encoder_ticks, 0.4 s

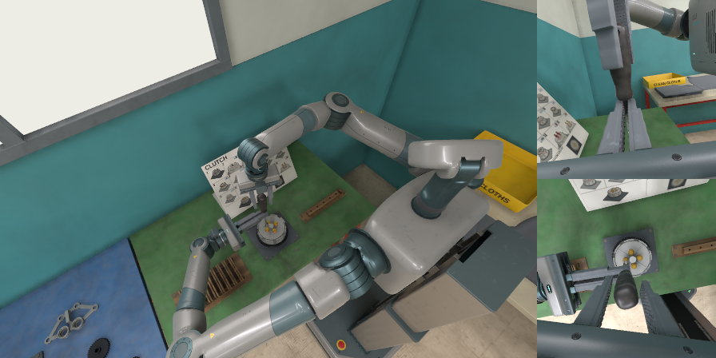R joints 107 -19 -81 79 105 -96 -60, 427 267 307, 0 0 -100, -35 -94 0, 46. L joints 40 81 -62 111 -6 64 -109, 428 270 231, -5 -100 0, -100 5 0, 6. Torso joints 711. Base. Camera -1 473 1065, 53 -30 -80, -57 -82 -8
3261,1834,1123,2945,3240,955,1369,46,2506,2967,1344,3307,1976,2772,808,6,711,0,0,2048

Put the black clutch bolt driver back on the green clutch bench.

3374,1878,1138,2948,3353,944,1349,46,2506,2966,1344,3308,1976,2771,808,0,712,0,0,2048
